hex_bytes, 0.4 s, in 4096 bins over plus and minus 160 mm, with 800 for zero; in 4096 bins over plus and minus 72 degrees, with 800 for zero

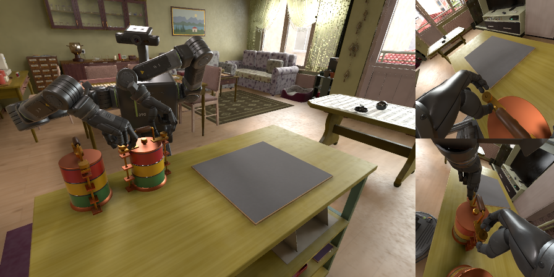R -279 323 620, -2 98 21, 99 0 11, 34, tips 15 22 124, 24 71 125, 7 71 125, -10 40 66, -22 39 59. L -163 323 726, 6 98 -20, -95 0 -31, 33, tips 15 -23 124, 24 -71 125, 6 -71 125, -10 -40 66, -21 -39 60. Base. Camera 508, 1 43 90, 100 -1 0

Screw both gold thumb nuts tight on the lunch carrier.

7F68017FF7E8803862D557FF8898008017C18008007788008008008008008008007F98038037F17FE85DEDC8027B78007FF88F800800889800800800800800800800800800800
